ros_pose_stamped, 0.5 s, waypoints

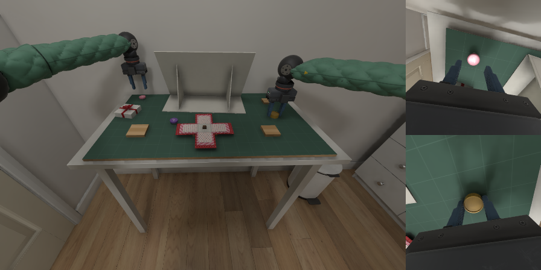R 771 -353 28, 0 0 -100, 2 -100 0, 41. L 969 333 84, 0 0 -100, 0 -100 0, 53. Base. Head -1 39. Camera 149 -2 412, 77 -1 -64, -1 -100 0
right_pose: {position: {x: 0.7709, y: -0.3527, z: 0.0281}, orientation: {x: -1.000, y: -0.008, z: 0.001, w: 0.000}}
right_gripper: {position: 0.0409}
left_pose: {position: {x: 0.9686, y: 0.3332, z: 0.0842}, orientation: {x: 1.000, y: 0.001, z: 0.000, w: 0.001}}
left_gripper: {position: 0.0530}
base: {forward: 0.0000, left: 0.0000, turn_left: 0.000}
head: {pan: -0.015, tilt: 0.679}

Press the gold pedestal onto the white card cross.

right_pose: {position: {x: 0.6953, y: -0.2467, z: 0.1504}, orientation: {x: -0.971, y: -0.007, z: 0.226, w: 0.084}}
right_gripper: {position: 0.0249}
left_pose: {position: {x: 0.9686, y: 0.3333, z: 0.0842}, orientation: {x: 1.000, y: 0.001, z: 0.000, w: 0.002}}
